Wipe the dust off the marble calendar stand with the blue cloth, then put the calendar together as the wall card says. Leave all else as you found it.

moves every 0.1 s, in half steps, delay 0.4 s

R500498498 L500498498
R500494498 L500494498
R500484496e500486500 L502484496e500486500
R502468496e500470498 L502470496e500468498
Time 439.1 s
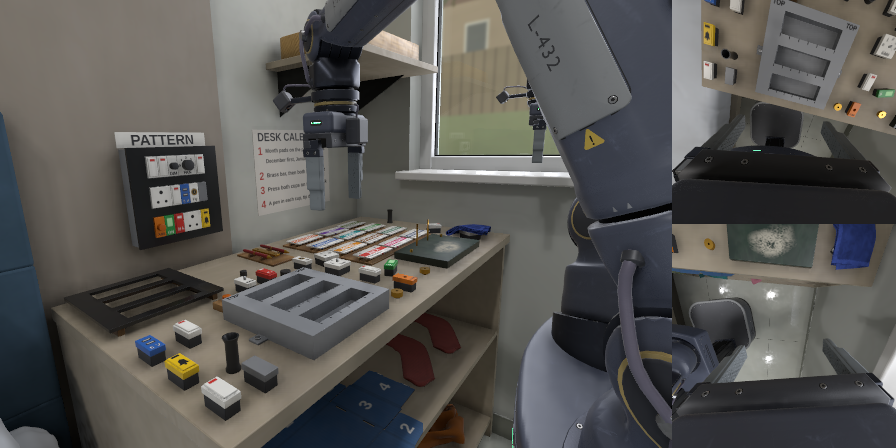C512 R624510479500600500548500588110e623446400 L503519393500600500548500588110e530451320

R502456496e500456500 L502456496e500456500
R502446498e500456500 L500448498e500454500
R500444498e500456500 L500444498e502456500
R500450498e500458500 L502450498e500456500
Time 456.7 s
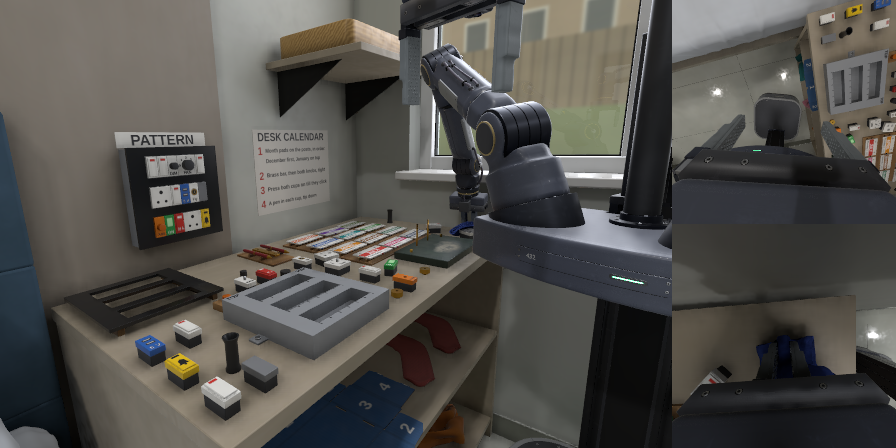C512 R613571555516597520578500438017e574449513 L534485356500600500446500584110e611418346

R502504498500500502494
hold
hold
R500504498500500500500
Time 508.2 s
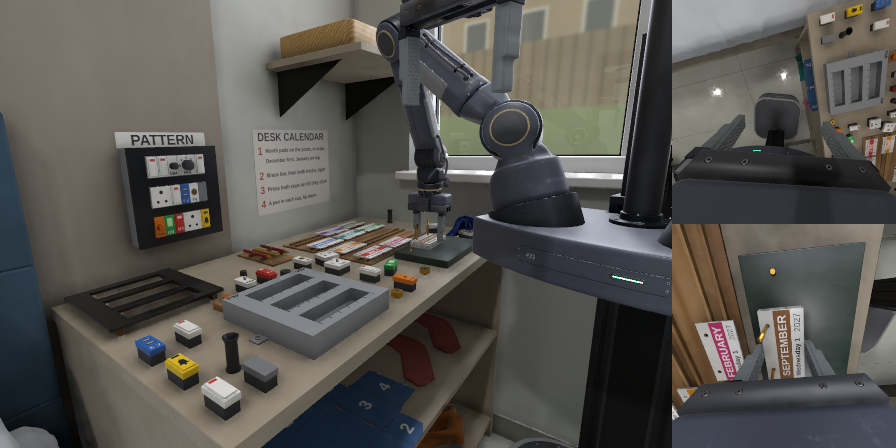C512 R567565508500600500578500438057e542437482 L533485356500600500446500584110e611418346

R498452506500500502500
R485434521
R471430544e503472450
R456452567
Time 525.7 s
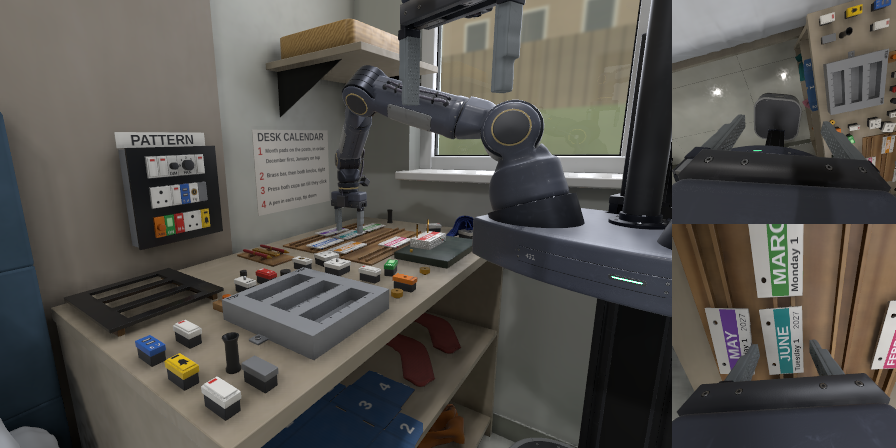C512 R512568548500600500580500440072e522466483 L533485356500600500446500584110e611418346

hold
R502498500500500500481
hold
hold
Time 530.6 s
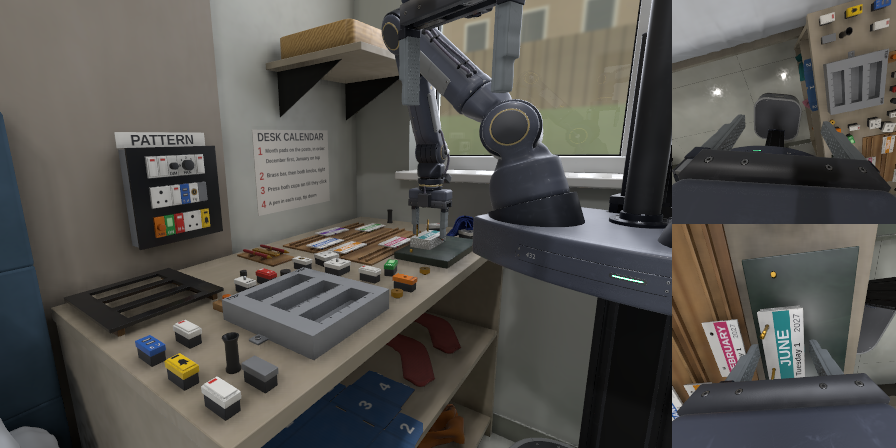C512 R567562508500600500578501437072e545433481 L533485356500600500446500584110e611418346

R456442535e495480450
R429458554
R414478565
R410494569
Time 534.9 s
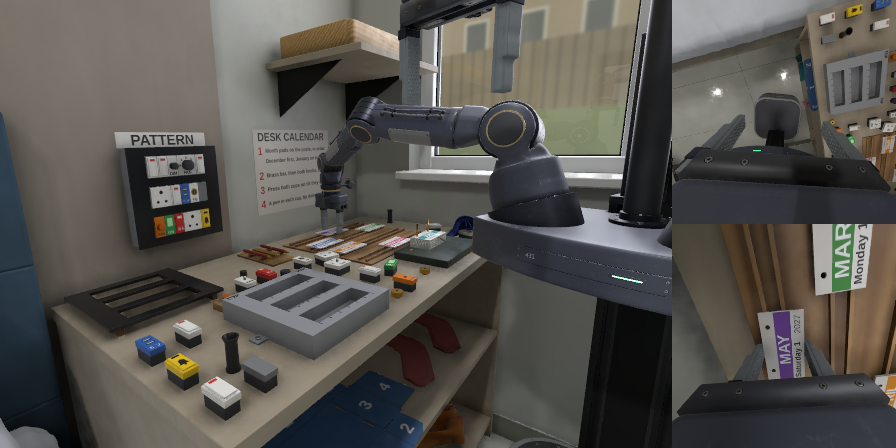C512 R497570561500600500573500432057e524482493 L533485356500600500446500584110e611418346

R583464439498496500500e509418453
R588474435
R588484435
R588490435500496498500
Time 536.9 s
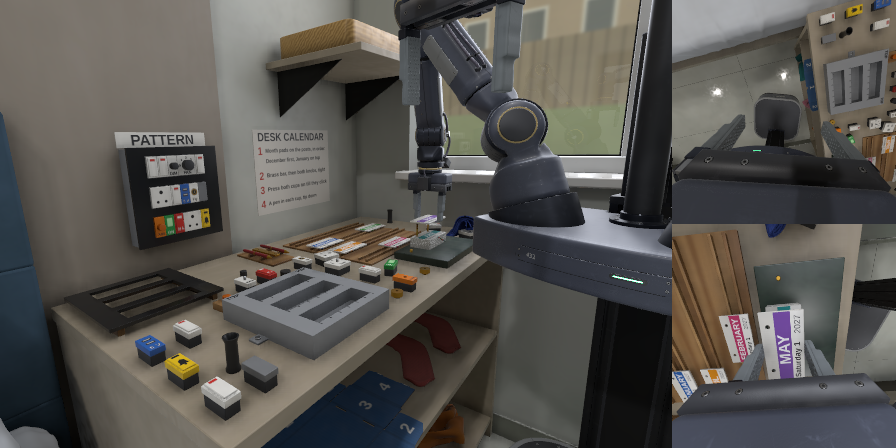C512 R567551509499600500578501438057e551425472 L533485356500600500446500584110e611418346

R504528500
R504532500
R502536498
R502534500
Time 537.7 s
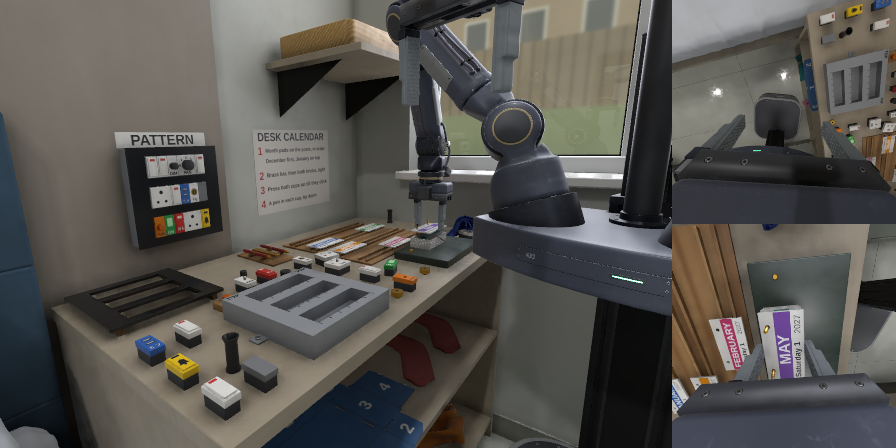C512 R567558509500600500578500438057e546431478 L533485356500600500446500584110e611418346

R502498498500500500515
hold
hold
hold
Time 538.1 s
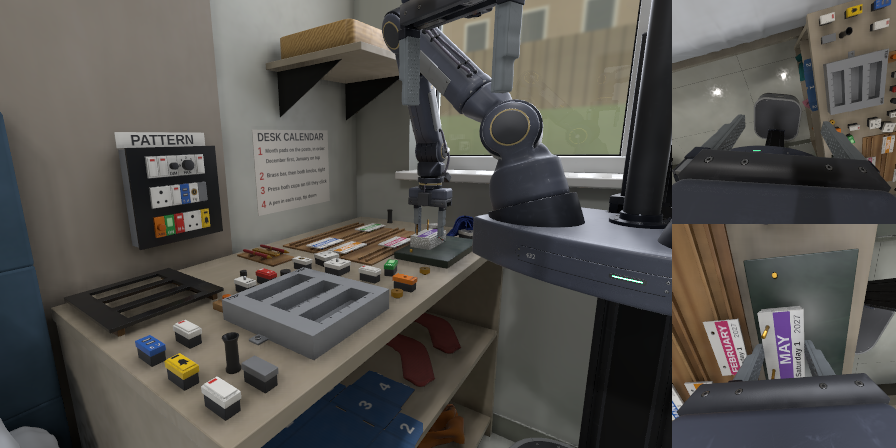C512 R567561509500600500578500438057e545433481 L533485356500600500446500584110e611418346

hold
hold
R496490498
R484476497
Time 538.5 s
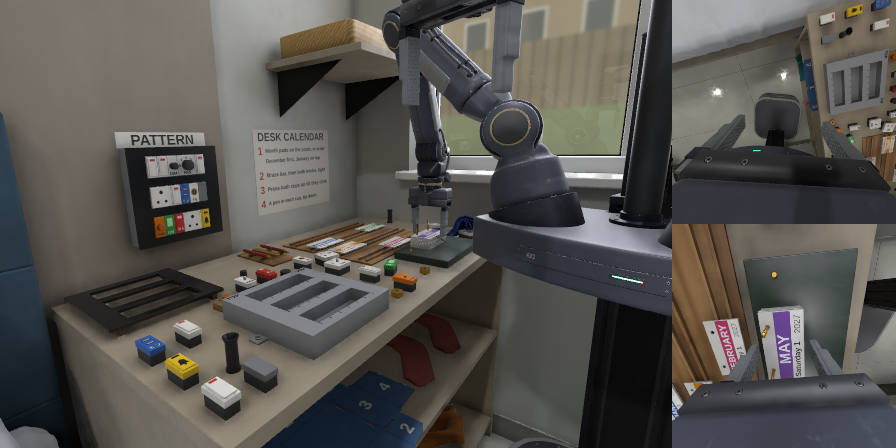C512 R567561508500600500578500438072e545433481 L533485356500600500446500584110e611418346

R457472488
R423480480
R398492476
R388498476
R391498480
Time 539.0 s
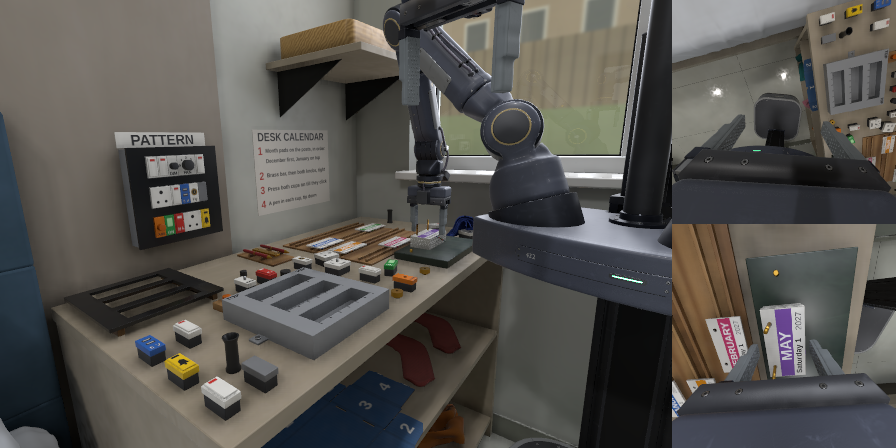C512 R565559508500600500578500438072e546431478 L533485356500600500446500584110e611418346

R391498488
R392498504500502502500
R391500522
R402512534500502500500e445558485
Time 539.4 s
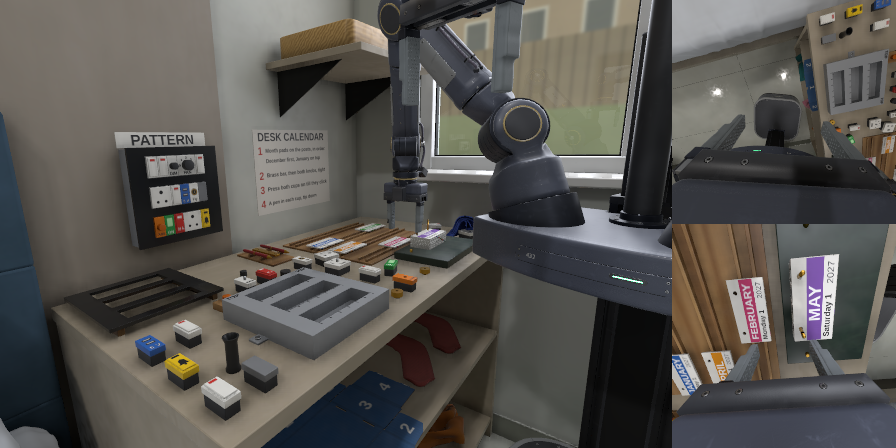C512 R546557504500600500578500438072e540430466 L533485356500600500446500584110e611418346

R416532537e444570501
R442544529e457564515
R471544518e471546518
R492532506e485528513
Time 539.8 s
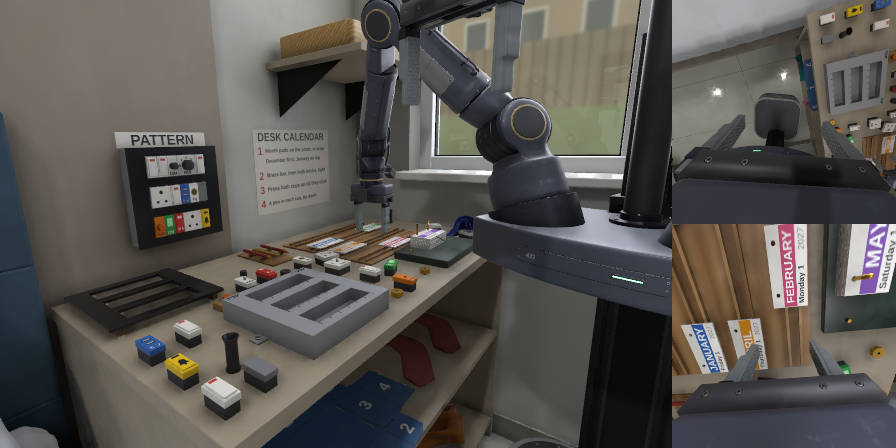C512 R523557504500600500578500437072e530436457 L533485356500600500446500584110e611418346

hold
R502502500
hold
hold
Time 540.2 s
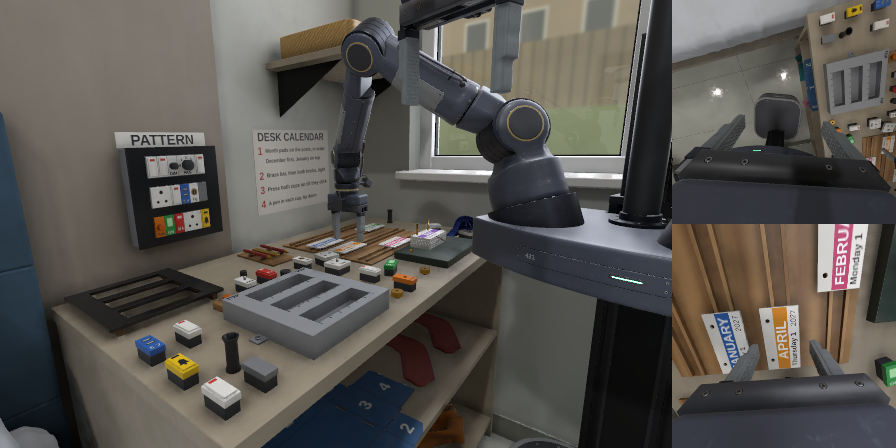C512 R509565510501600500578499437072e521449458 L533485356500600500446500584110e611418346

R502506502
R502512502
R502514502500500502500
R502512500
R504506500
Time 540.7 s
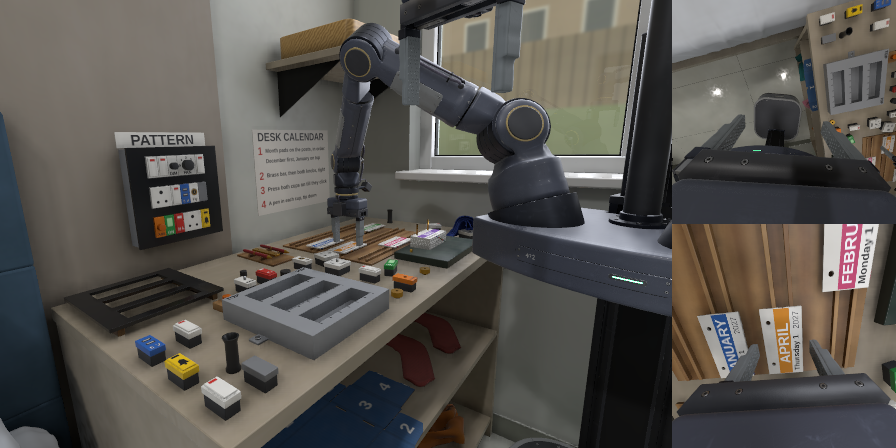C512 R509567510500600500578500437072e520450459 L533485356500600500446500584110e611418346

hold
hold
R502498500500502500481
hold
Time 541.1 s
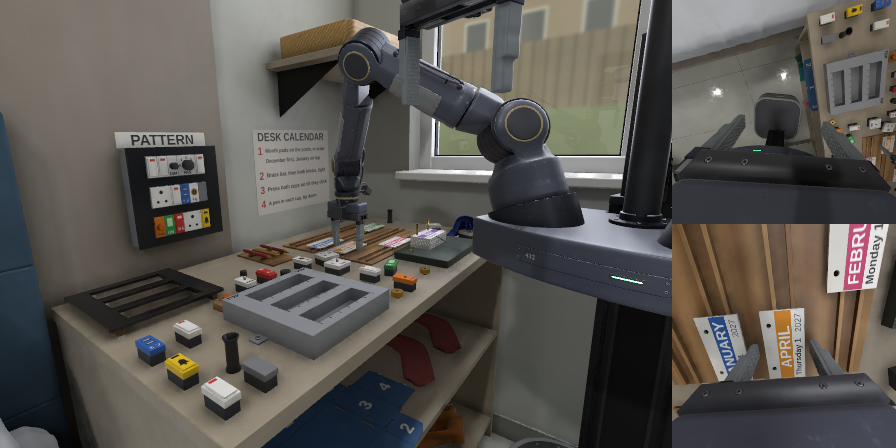C512 R509570511499600500578500437072e520452461 L533485356500600500446500584110e611418346

R502500498500500500500
hold
hold
hold
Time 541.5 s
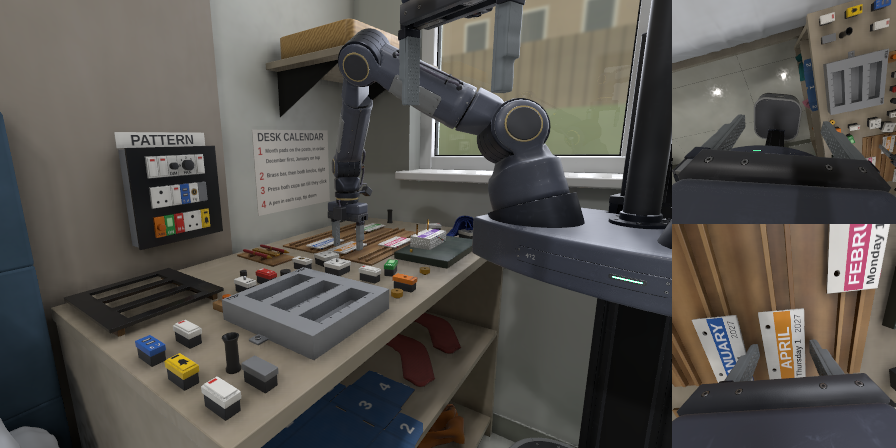C512 R509570511500600500577500436072e520452461 L533485356500600500446500584110e611418346

hold
R504498500500500500495
R504484500
R506462500
R522438499
R550426497
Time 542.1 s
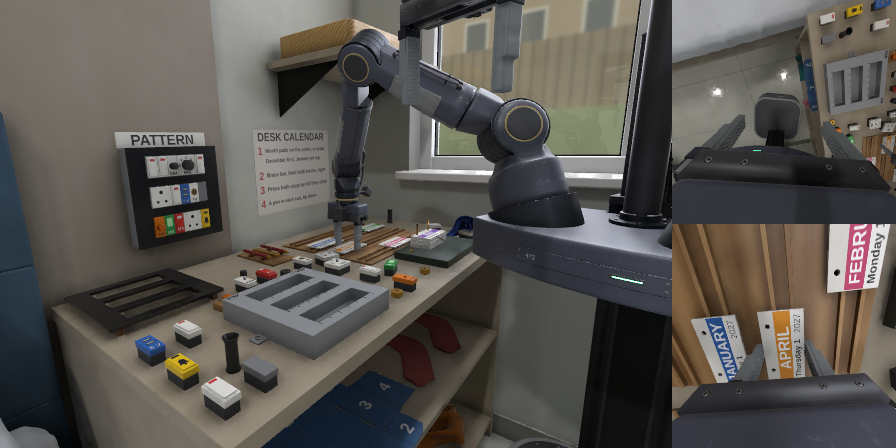C512 R509571511500600500577500437057e519452461 L533485356500600500446500584110e611418346

R578432495
R598448496
R610464496500498500500
R614478495e551456521
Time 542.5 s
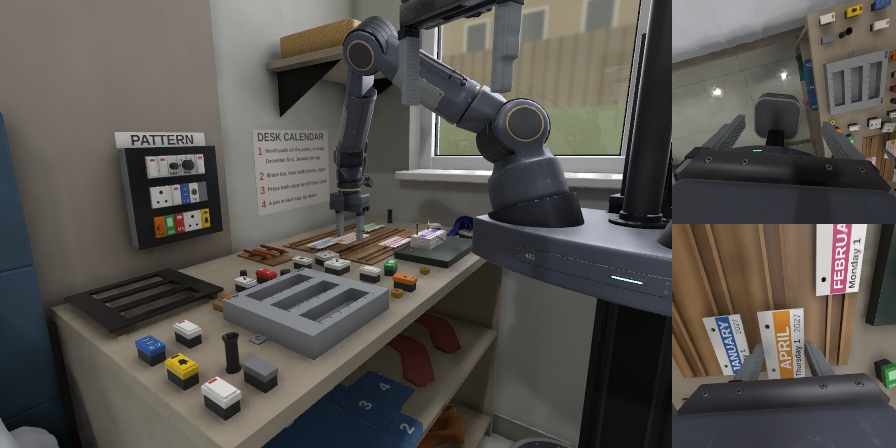C512 R512562511500600500577500437057e522447459 L533485356500600500446500584110e611418346

R616488493
R616492493
R612496493
R606498496
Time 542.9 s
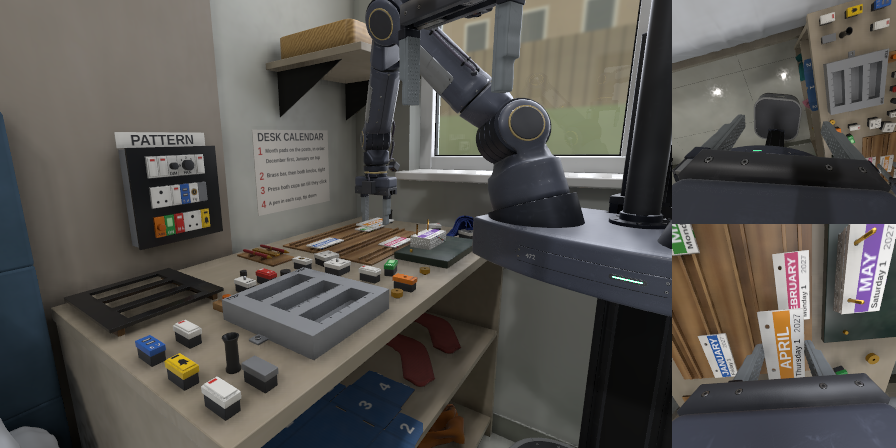C512 R532552510499600500578501437057e535433461 L533485356500600500446500584110e611418346

R592500497
R564498496
R538498498
R518500499
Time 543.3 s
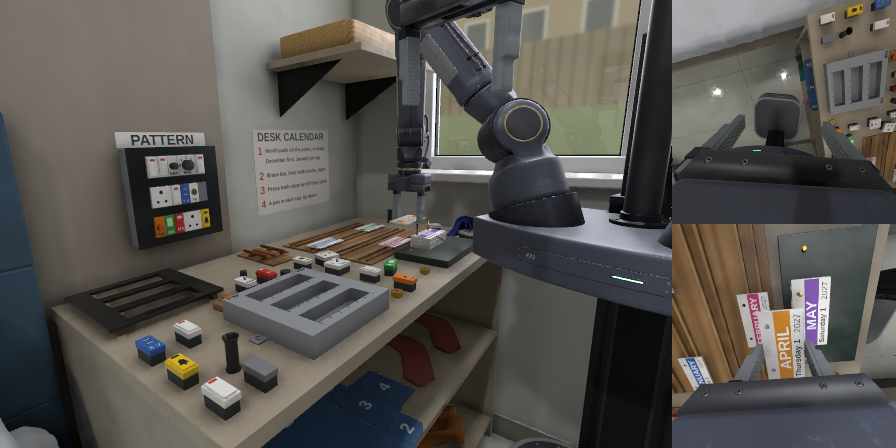C512 R555551509499600500578501437057e545426467 L533485356500600500446500584110e611418346

hold
hold
hold
R502506500500498500500
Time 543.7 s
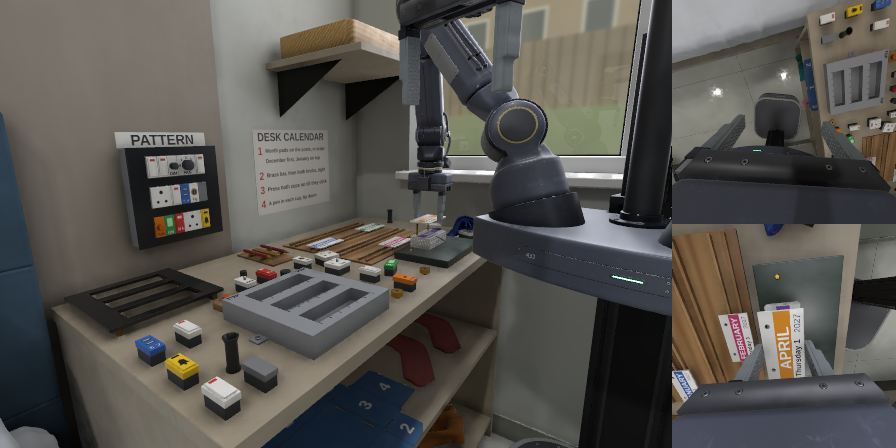C512 R567551508499600500578501437057e551425472 L533485356500600500446500584110e611418346

R502516500
R502524500
R502528500
R502530500
R502528498
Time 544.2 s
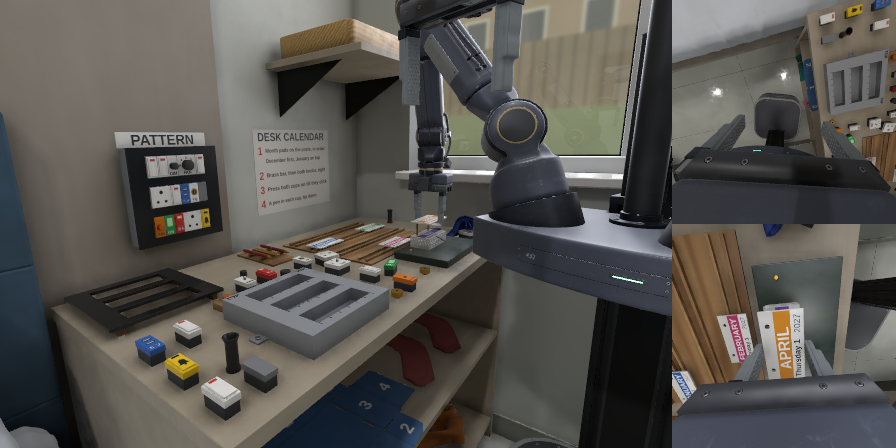C512 R567552508500600500578500438057e551425473 L533485356500600500446500584110e611418346

R504518498
R504506500
hold
hold
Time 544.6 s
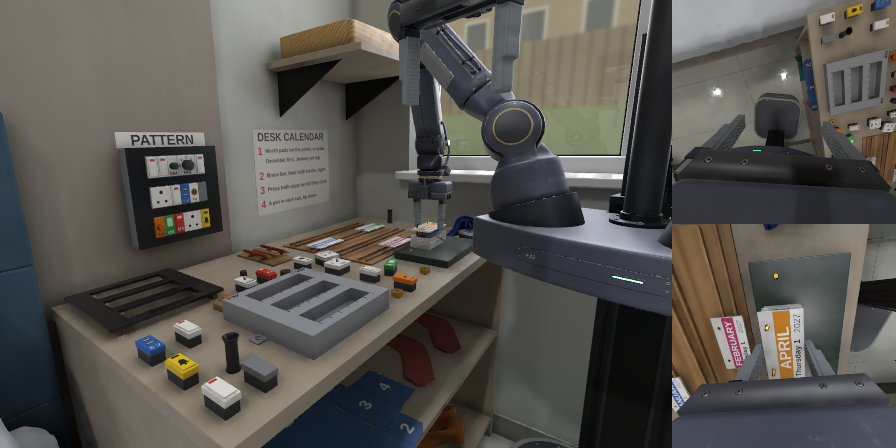C512 R567558508500600500578500438057e547430478 L533485356500600500446500584110e611418346

R502498500500500500515
hold
hold
hold
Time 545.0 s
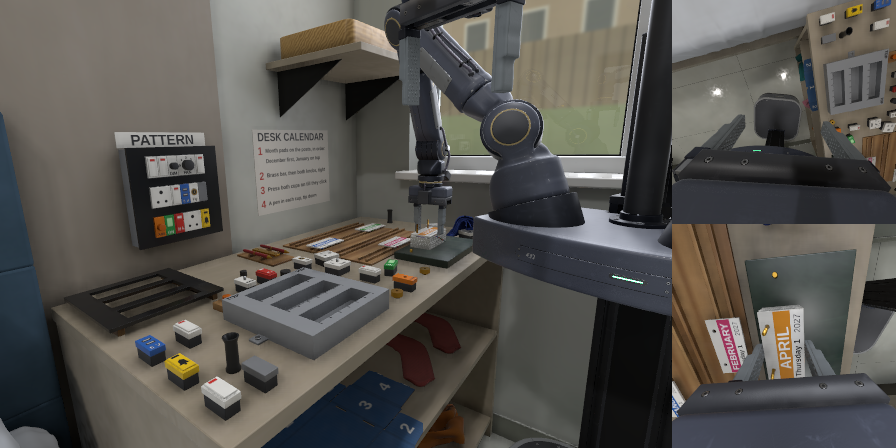C512 R567560508500600500578500438057e546432480 L533485356500600500446500584110e611418346

hold
hold
R502496500
R500476502
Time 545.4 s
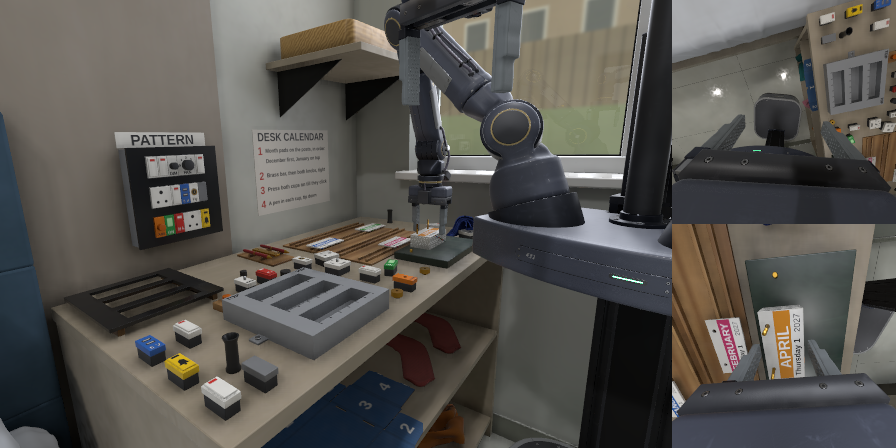C512 R567560508500600500578500438072e546432480 L533485356500600500446500584110e611418346

R495454510
R482446535
R468452564
R455466587
R449482593
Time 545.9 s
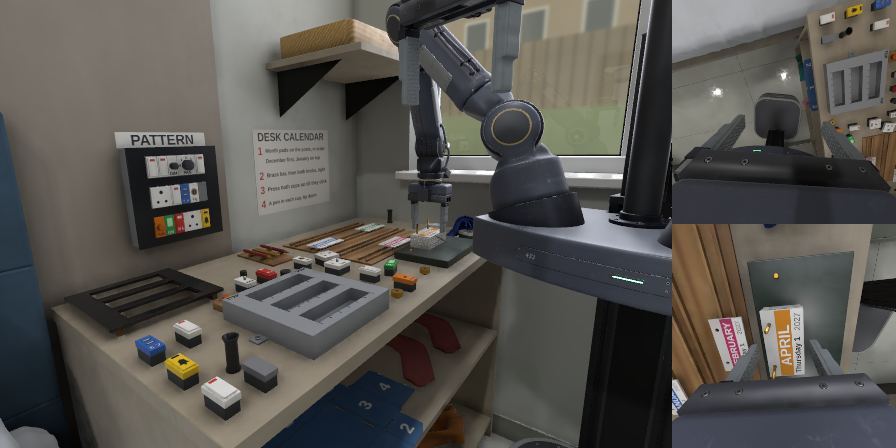C512 R567557509500600500578500438072e547430478 L533485356500600500446500584110e611418346

R449494595
R449498595e454560535
R449502595
R449506595502502500500
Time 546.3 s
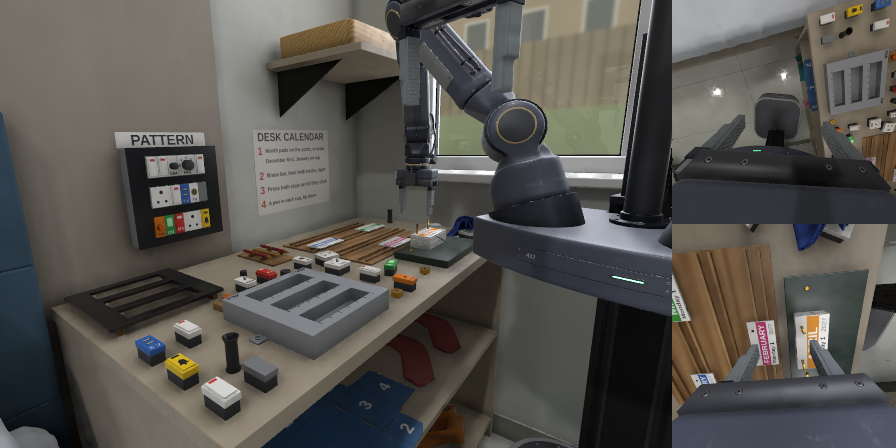C512 R559548523500600500578500438072e546429474 L533485356500600500446500584110e611418346

R449510595
R449516593
R451528591500500502500
R453540589
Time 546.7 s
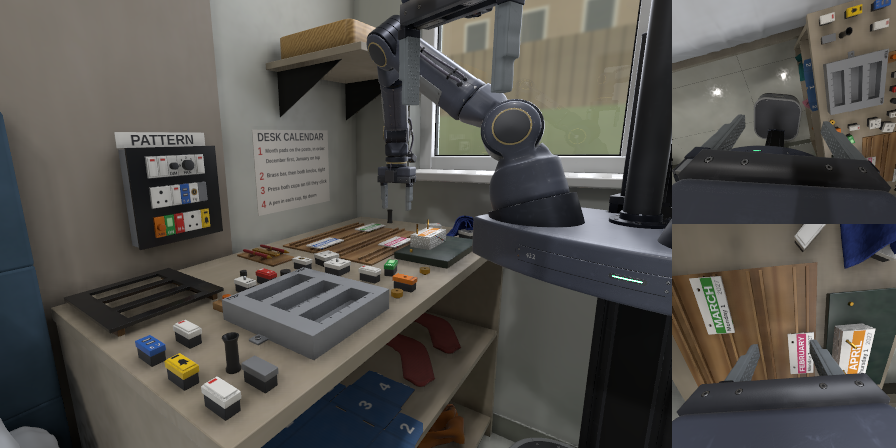C512 R547549543500600500578500438072e537441481 L533485356500600500446500584110e611418346

R462552572
R471562556
R482558533
R493542514
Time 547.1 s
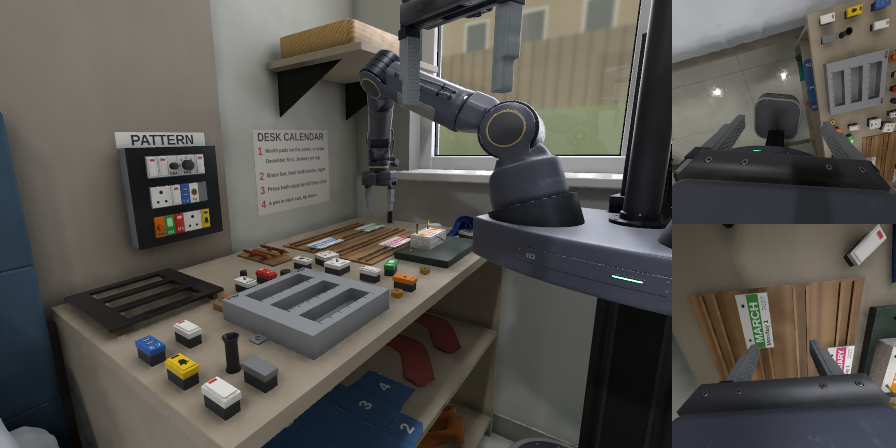C512 R537553562501600499578499437072e533456492 L533485356500600500446500584110e611418346

R500520504
hold
hold
hold
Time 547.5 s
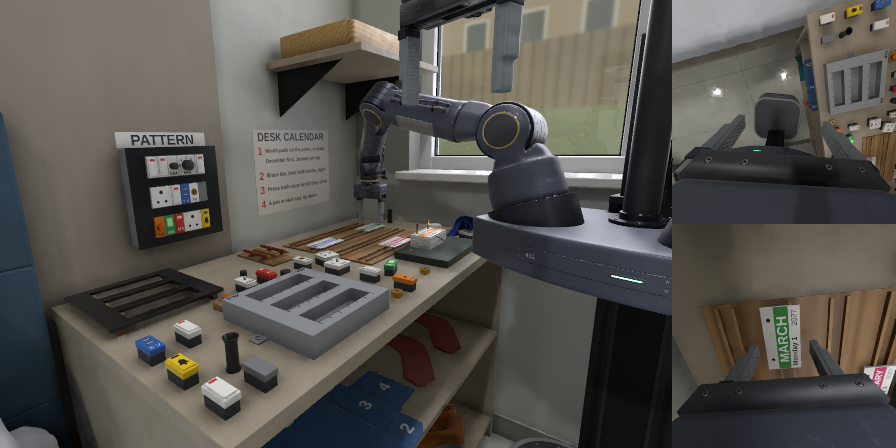C512 R531565572500600499578499437072e534472501 L533485356500600500446500584110e611418346

R502504500500502500500
R504512500
R504516500
R504512500502500502500
R502506500
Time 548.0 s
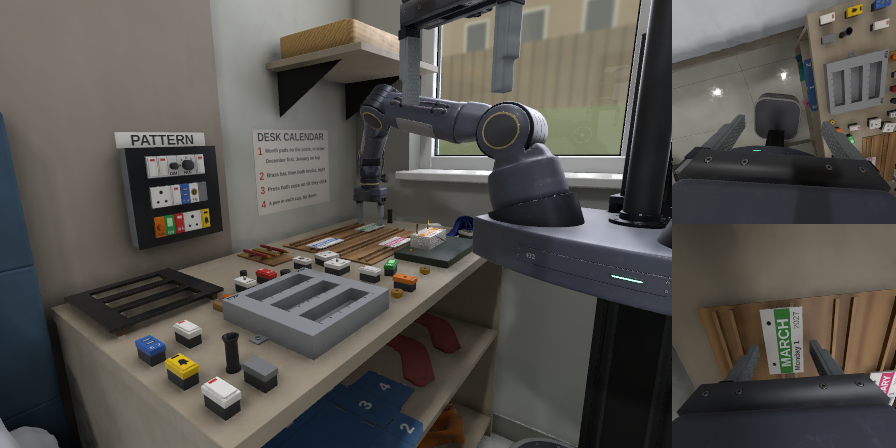C512 R531567572500600500578500437072e534474502 L533485356500600500446500584110e611418346

hold
hold
R504500500500500500481
hold
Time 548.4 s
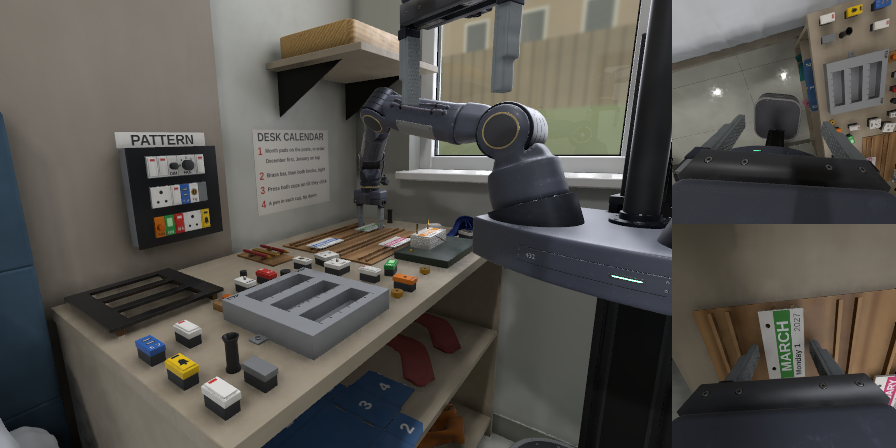C512 R531570573500600500577500436072e534476503 L533485356500600500446500584110e611418346

R502498500
hold
hold
hold
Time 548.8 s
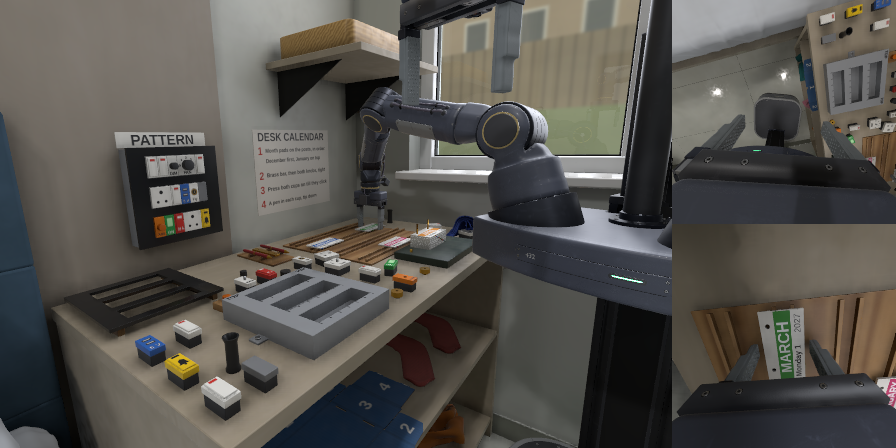C512 R531571573500600501577501436069e534476503 L533485356500600500446500584110e611418346

R504494498500500500495
R504472496e496490494
R507446490
R520430465
R536426438
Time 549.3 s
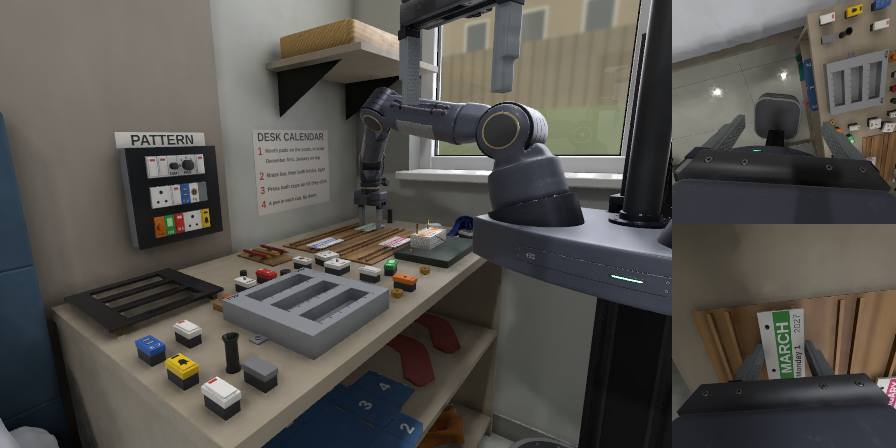C512 R531570573500600501577501436057e534476503 L533485356500600500446500584110e611418346

R547440417
R555456405
R556474399e509424443
R558482396e513430447
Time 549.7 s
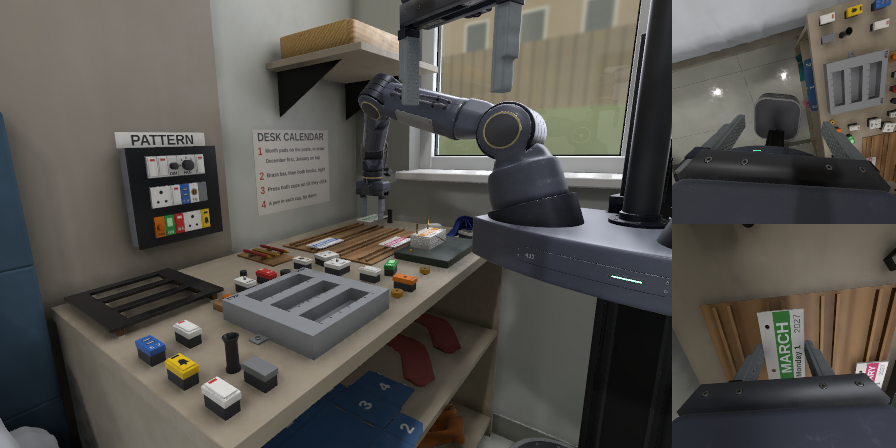C512 R534560568499600501577501436057e533468499 L533485356500600500446500584110e611418346

R558490394498498498500e521436453
R560494396e530438458
R560498396e536444462
R558498396e540444466
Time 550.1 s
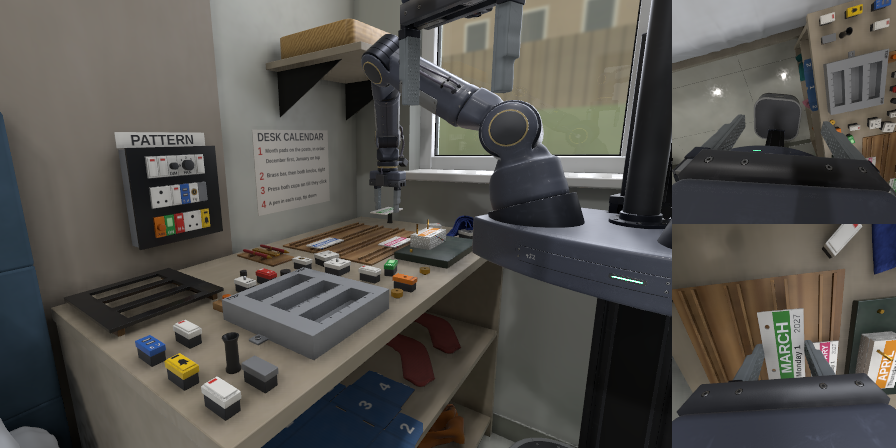C512 R544552548499600501577501436057e534449487 L533485356500600500446500584110e611418346

R556500399e544448471
R553500409e545456477
R542500427e537468484
R529498450e527478490
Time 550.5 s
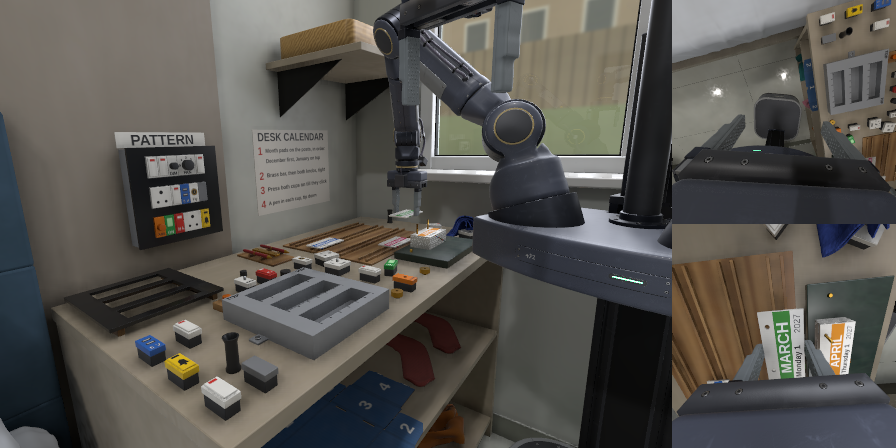C512 R556551527500600501578501437057e540435477 L533485356500600500446500584110e611418346

R515498477e512490495
Re502498500
hold
hold
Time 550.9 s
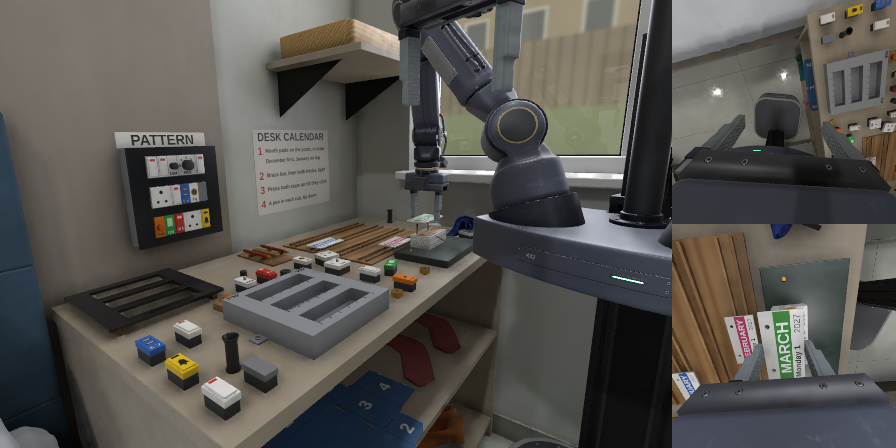C512 R565551510500600500578500437057e549426472 L533485356500600500446500584110e611418346

R504508500500498502500
R506516502
R506520502
R502522502
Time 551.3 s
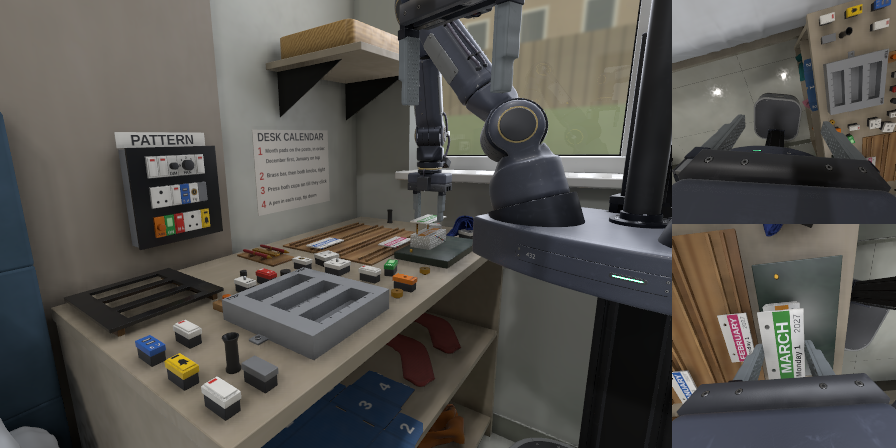C512 R566551508500600500578500437057e551425472 L533485356500600500446500584110e610418346

R502526500
R502530498
R504520498
R504506500
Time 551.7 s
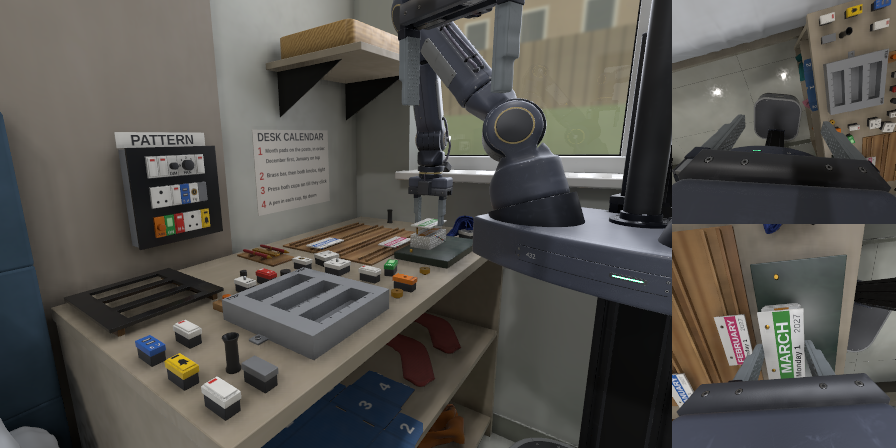C512 R567554508500600500578500438057e550427475 L533485356500600500446500584110e611418346

hold
hold
R502498500500500500515
hold
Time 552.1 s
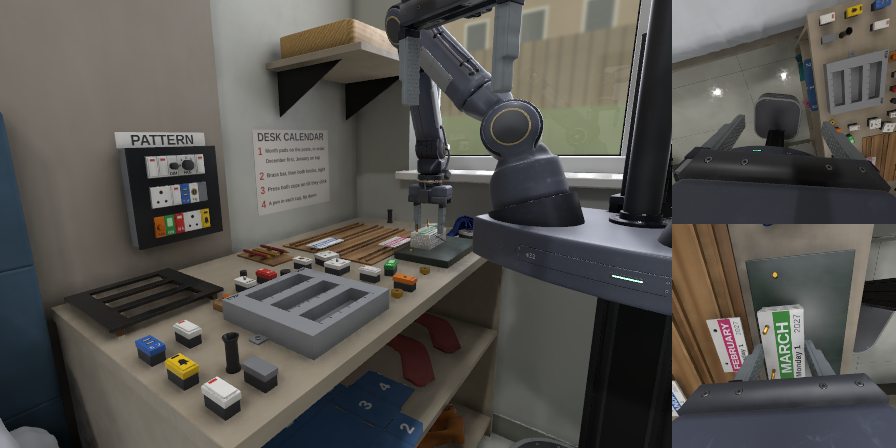C512 R567560508500600500578500438057e547431479 L533485356500600500446500584110e611418346

hold
hold
hold
hold
R500488500
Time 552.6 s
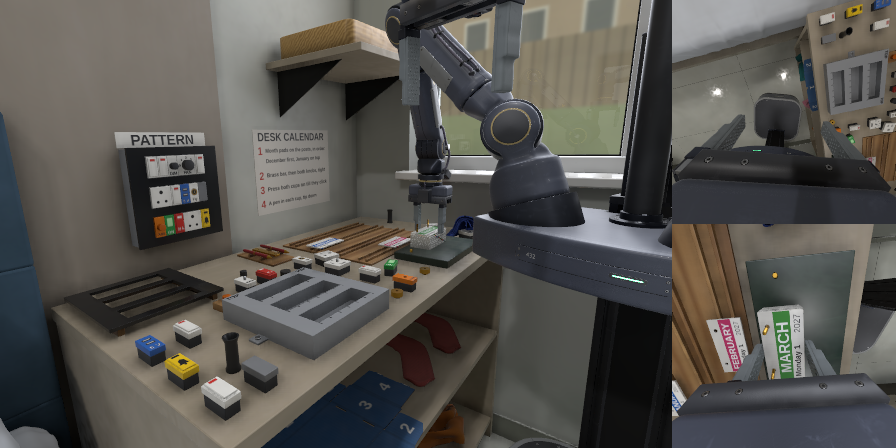C512 R567559508500600500578500438065e547431479 L533485356500600500446500584110e611418346

R500470500
R488452507
R469444520
R446452535
R428476544
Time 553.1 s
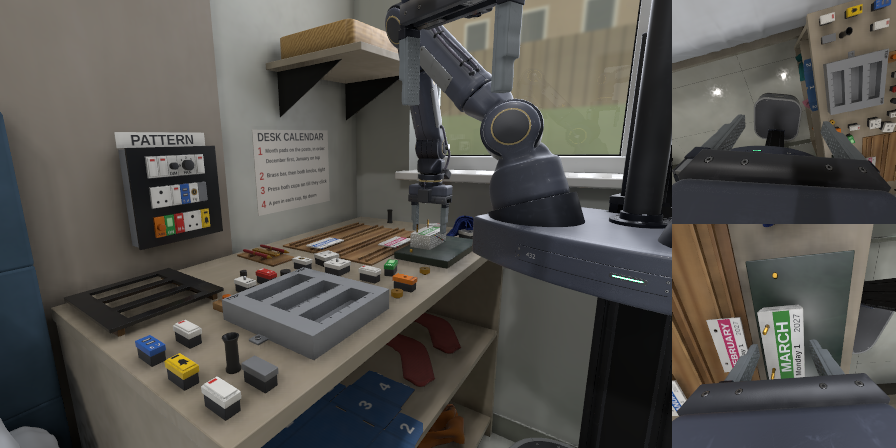C512 R567559508500600500578500438072e547430479 L533485356500600500446500584110e611418346

R427510546
R436544540
R456566529500500500500e436570530
R477574517
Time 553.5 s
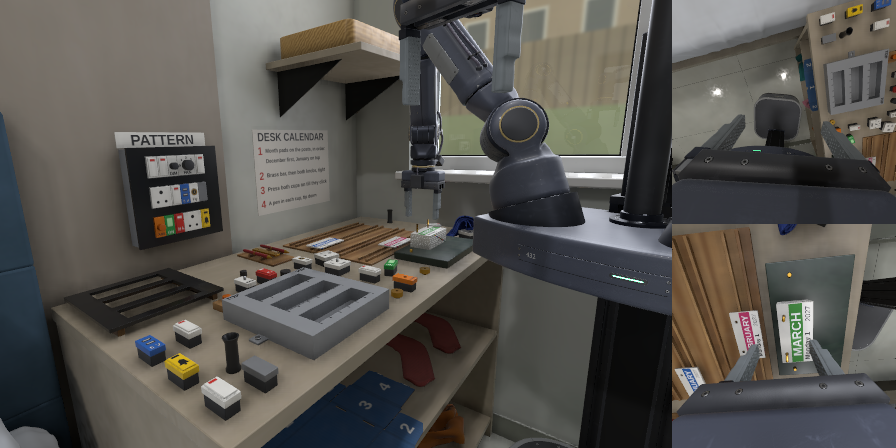C512 R560549512499600500578501438072e550425471 L534485356500600500446500584110e611418346

R490564509
R498548504
R500526500
R502510498
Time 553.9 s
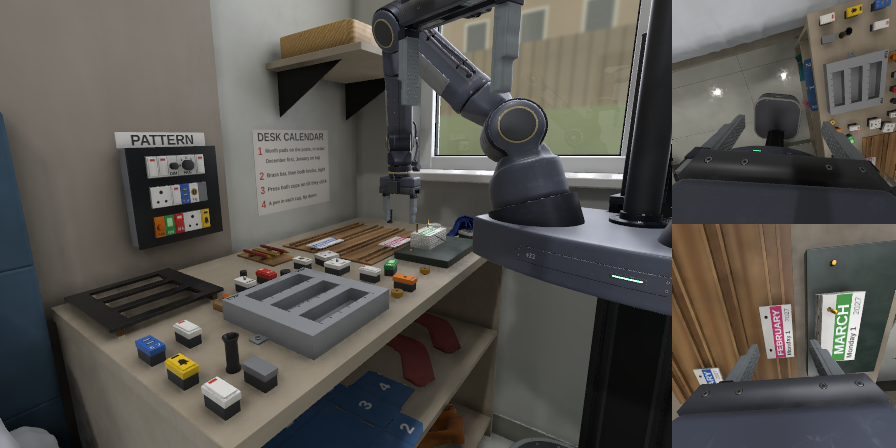C512 R547556520500600500578500438072e537436473 L533485356500600500446500584110e611418346

hold
hold
hold
R504506500500502500500
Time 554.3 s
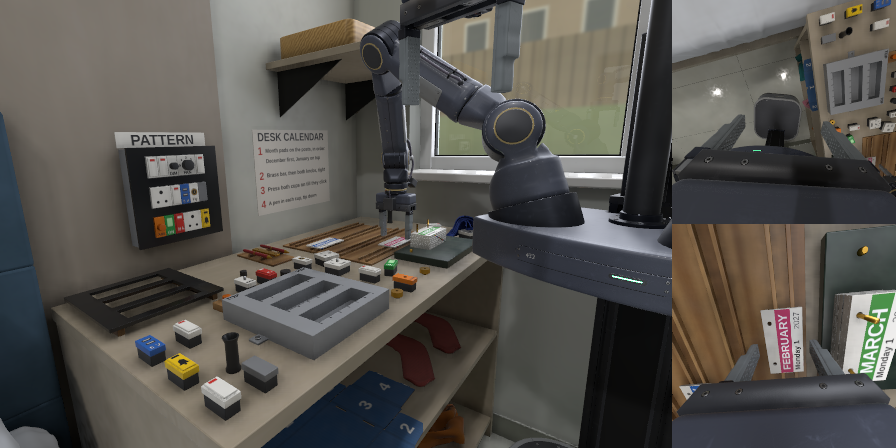C512 R545567522500600500578500438072e532444479 L533485356500600500446500584110e611418346

R504514500
R504518500
R502514500
hold
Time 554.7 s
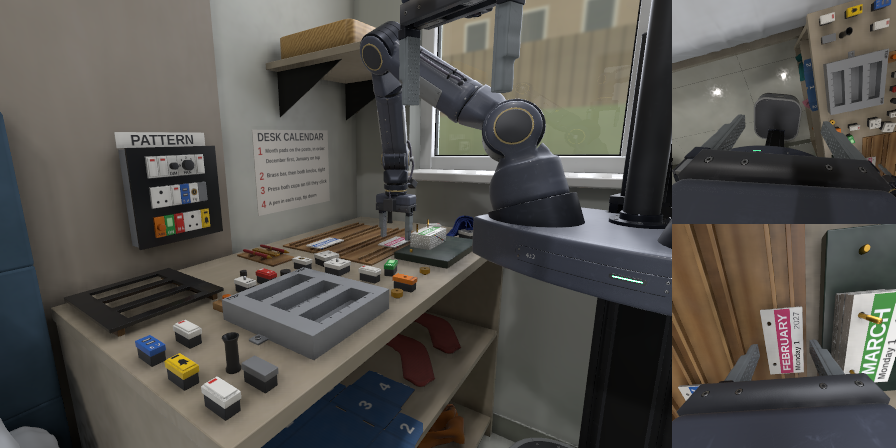C512 R545567522500600500578500438072e532444479 L533485356500600500446500584110e611418346

R502500498
hold
R502498500500500500481
hold
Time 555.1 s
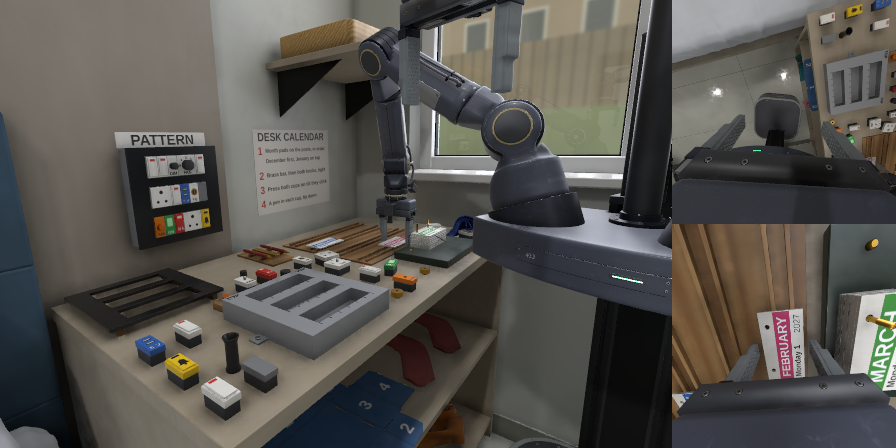C512 R546571522500600500578500437072e532446481 L533485356500600500446500584110e611418346

hold
hold
hold
hold
R502488498
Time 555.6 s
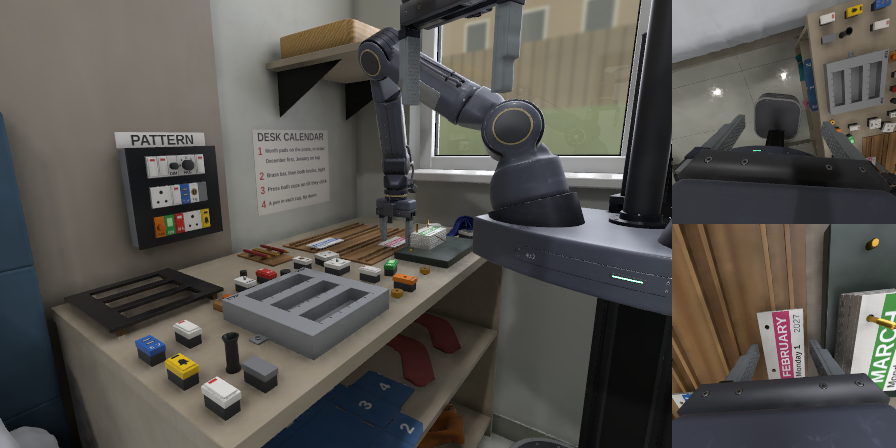C512 R545571522500600500578500437072e531447481 L533485356500600500446500584110e611418346

R504466498500500500495
R510440495
R519416489
R539414476
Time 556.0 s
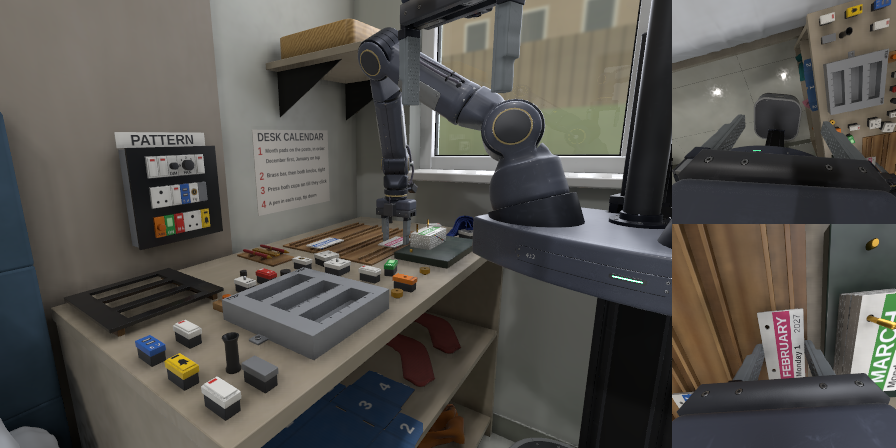C512 R545571522500600500578500437057e531447481 L533485356500600500446500584110e611418346

R560430462
R574454456
R576478456
R564498460
